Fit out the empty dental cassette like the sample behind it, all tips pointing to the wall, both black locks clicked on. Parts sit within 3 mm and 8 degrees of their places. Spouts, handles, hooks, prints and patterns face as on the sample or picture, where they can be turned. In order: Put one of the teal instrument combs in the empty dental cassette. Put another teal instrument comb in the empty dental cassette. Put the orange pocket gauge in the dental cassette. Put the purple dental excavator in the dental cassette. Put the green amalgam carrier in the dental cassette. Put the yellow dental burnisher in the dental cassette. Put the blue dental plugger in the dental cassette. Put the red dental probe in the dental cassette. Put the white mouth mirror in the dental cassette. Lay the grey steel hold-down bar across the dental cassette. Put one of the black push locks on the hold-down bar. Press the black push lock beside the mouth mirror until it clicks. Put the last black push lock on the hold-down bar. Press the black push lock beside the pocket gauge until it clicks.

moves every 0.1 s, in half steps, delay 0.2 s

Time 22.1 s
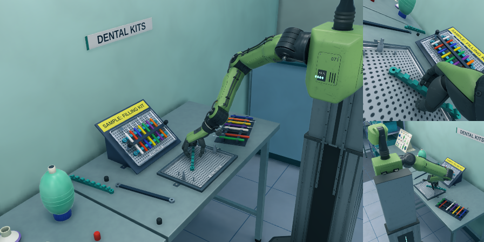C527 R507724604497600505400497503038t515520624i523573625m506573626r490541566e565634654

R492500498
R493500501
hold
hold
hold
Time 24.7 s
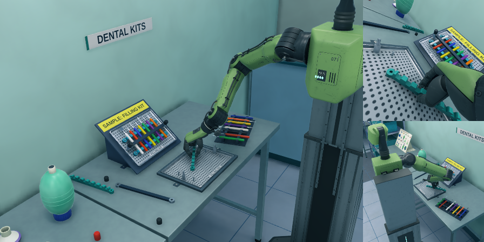C527 R506724605496600505400496505007t515534624i523556625m506556625r490540564e565635653

Rr500500497
Rr500500497
Rr500498498
Rr500497498
hold
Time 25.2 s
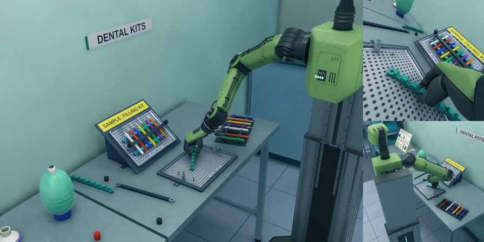C527 R506724604496600505400496505007t515534624i523556625m506555625r490540560e565635653

hold
hold
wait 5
R500488500
R500474500501500503500
R502462501
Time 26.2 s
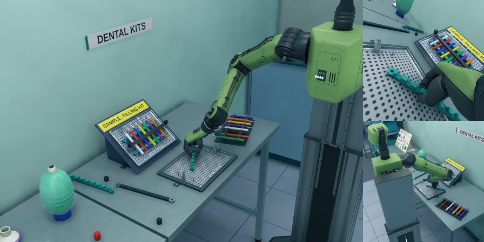C527 R506724605496600505400496505007t515534624i523556625m506555625r490537558e565634654

R501454503501500503500
R499454502499500502500
R500458500
R503464497504502502500
R505468494505504504500
